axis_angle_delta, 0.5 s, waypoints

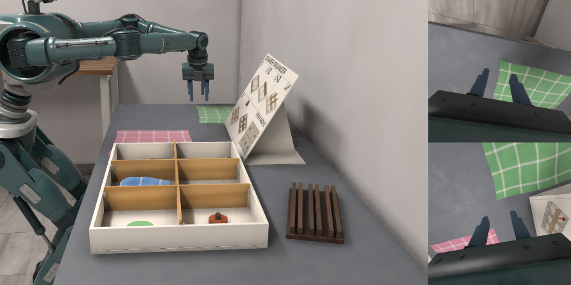R 590 -32 905, 5 12 -99, 100 -8 4, 43. L 594 233 865, 2 -12 -99, 100 -3 2, 43. Base. Camera 479 -1769 1321, 9 94 -32, 100 -9 2

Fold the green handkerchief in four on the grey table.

right position: 1.0 2.8 -4.1; rotation: 0.22 0.06 0.97 3.2
left position: 0.9 -0.3 -0.2; rotation: -0.35 -0.91 0.22 0.1
base: 0.0 0.0 0.0
